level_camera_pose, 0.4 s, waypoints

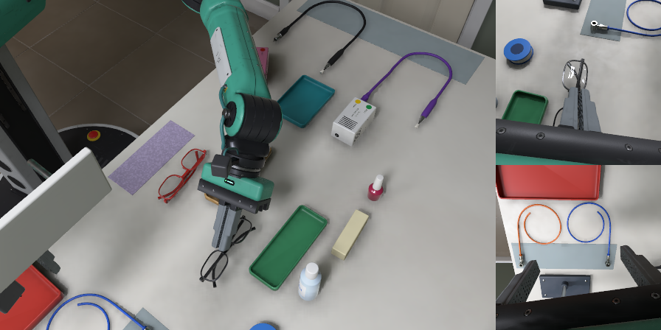R -310 566 185, 0 100 0, 45 0 89, 110. L -72 700 333, -27 70 -66, -85 15 51, 3. Camera 756, -3 82 57, 100 4 0
R423641296500600500545500589110 L482675333473570434415515551003

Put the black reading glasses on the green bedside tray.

L502670336468569435421519558005
